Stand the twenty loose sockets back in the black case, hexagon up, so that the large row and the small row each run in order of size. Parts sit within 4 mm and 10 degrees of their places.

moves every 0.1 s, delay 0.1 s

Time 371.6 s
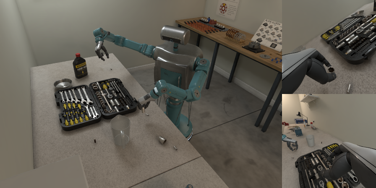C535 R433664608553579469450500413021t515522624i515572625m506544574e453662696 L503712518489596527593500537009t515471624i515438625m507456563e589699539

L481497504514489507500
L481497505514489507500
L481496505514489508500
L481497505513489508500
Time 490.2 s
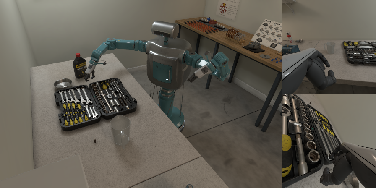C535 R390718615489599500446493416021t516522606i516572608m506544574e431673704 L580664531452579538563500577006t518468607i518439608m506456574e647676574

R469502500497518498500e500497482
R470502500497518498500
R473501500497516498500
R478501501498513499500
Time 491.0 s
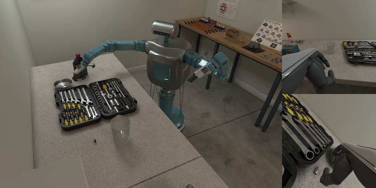C535 R371720615494600497417493444021t516522606i516572608m506544574e432673692 L580664531452579539563500577006t518468607i518439608m506456574e648676574

hold
hold
R501508501
R503517501499499500500
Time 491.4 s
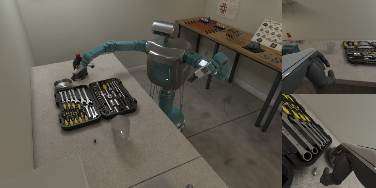C535 R370720615494600496416493446021t516522606i516572608m506544574e432673692 L580664531452579539563500577006t518468607i518439608m506456574e648676574

R504524501
R504526501500498500500
R503523500
R502519500
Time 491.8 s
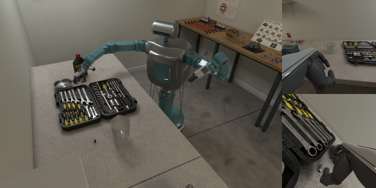C535 R372730615494600496417493444021t516522606i516572608m506544574e432677693 L580664531452579539563500577006t518468607i518439608m506456574e648676574

R501514500
R500511500
R500508500
R500506499
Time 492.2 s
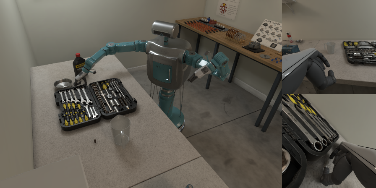C535 R372736615494600496417493444021t516522606i516572608m506544574e432680693 L580664531452579539563500577006t518468607i518439608m506456574e648676574

R500504499
R500504500
hold
hold
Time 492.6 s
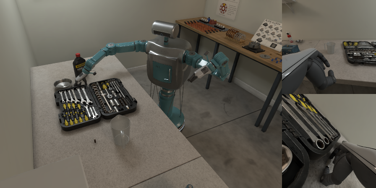C535 R372737615494600496417493444021t516522606i516572608m506544574e432680692 L580664531452579538563500577006t518468607i518439608m506456574e648676574

R500501500t501502501i501497500
Rt501504501i501494500
hold
Rt501504500i501494499
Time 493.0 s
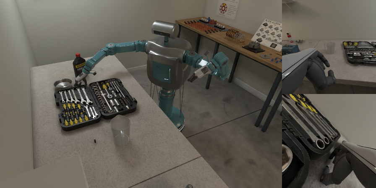C535 R372737615494600496417493444017t517524606i517568608m506544574e432680692 L580664531452579539563500577006t518468607i518439608m506456574e648676574

Ri500494500
Ri500495500
Rt500503500i500495500
Rt500499500i500499499
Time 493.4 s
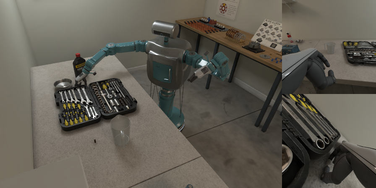C535 R372737615494600496417493444012t517526606i518563608m506544574e432680692 L580664531452579539563500577006t518468607i518439608m506456574e648676574

Rt500501499i500499498m500500497
Rt500502499i500497498
Rt500503500m500500497
Rm500500497
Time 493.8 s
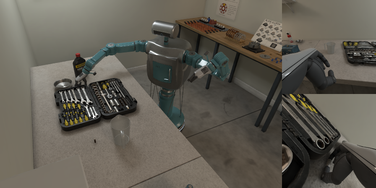C535 R372737615494600496417493444011t517527606i518563608m506544572e432680692 L580664531452579539563500577006t518468607i518439608m506456574e648676574

Rm500500497
Ri501496499m500500497
hold
R500499500
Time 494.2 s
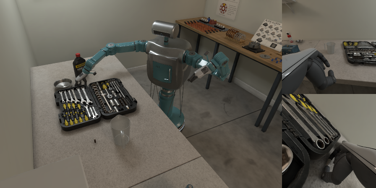C535 R372737615494600496417493444011t517527607i518563608m506544568e432680692 L580664531452579538563500577006t518468607i518439608m506456574e648676574

R500497501
R500495501
R501491501499500499500
R502488502
